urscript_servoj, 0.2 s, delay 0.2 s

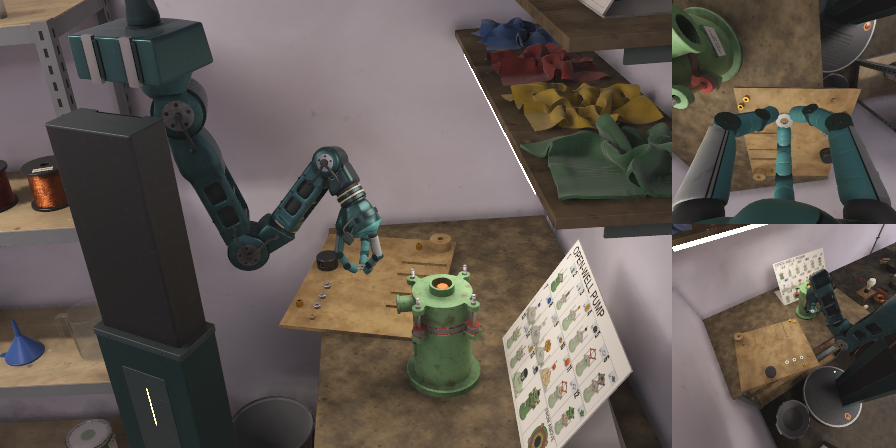R joints 54 9 130 -32 -109 -147, 229 -299 223, 0 1 -100, 27 96 1, 16, tips 0 -16 152, 14 8 151, -14 8 151. Torso joints 816. Base. Camera -928 -946 1041, 75 46 -47, 48 -87 -8
servoj([0.9449, 0.1608, 2.2670, -0.5578, -1.9003, -2.5663])
rq_move(227)
set_thumb([0.000, -0.016, 0.152])
set_index([0.014, 0.008, 0.151])
set_middle([-0.014, 0.008, 0.151])
set_torso([0.816])
set_base([0.000, 0.000, 0.0000])

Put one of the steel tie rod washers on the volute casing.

servoj([1.0990, 0.4414, 1.9980, -0.6286, -1.9510, -2.5056])
rq_move(252)
set_thumb([0.000, -0.010, 0.149])
set_index([0.005, 0.003, 0.147])
set_middle([-0.005, 0.003, 0.147])
set_base([0.000, 0.000, 0.0001])
